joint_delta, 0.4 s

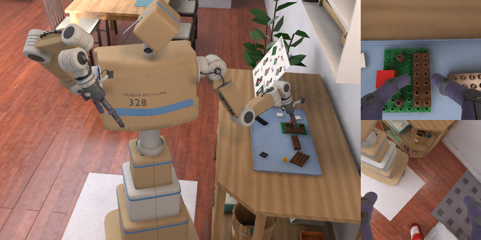R joints 150 28 -114 81 -84 63 122, 370 -194 1287, 2 40 -92, 92 36 18, 126, tips 0 -74 146, 0 74 147. L joints 10 25 111 89 5 -88 44, -22 772 843, 14 43 -89, 95 -31 -1, 30, tips 0 24 146, 0 -23 147. Torso joints 528. Base. Camera 1524 -268 2058, -80 22 -57, 25 97 2

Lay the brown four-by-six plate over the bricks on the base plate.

L497491478513514499522507t500506500i500494500 B500500500
